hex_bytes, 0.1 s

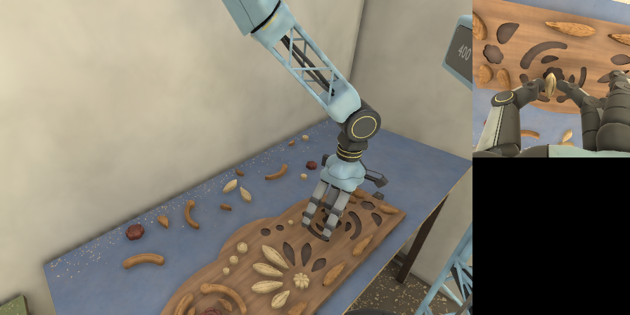R 265 583 585, -1 100 -2, -71 -1 -71, 20, tips 0 -24 176, 30 111 168, 0 19 178, -30 111 167. Base. Camera 661, -2 56 83, 100 4 0

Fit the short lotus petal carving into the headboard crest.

8178A480480580A620F6E800800800800800800800800800800800800800800800
